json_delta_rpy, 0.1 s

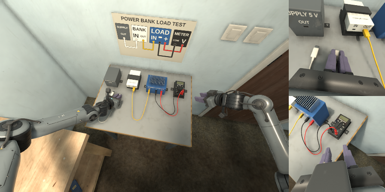R 566 -333 152, 51 36 -78, 57 -82 -1, 36. L 637 184 27, 73 -29 -62, -36 -93 0, 12. Base. Head 0 62. Camera 224 0 809, 47 0 -88, 0 -100 0

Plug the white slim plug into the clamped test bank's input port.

{"left": {"position": {"x": 0.7, "y": -8.3, "z": 8.5}, "rotation": {"roll": 0.0, "pitch": 0.0, "yaw": 1.4}, "grip": 0.00}}
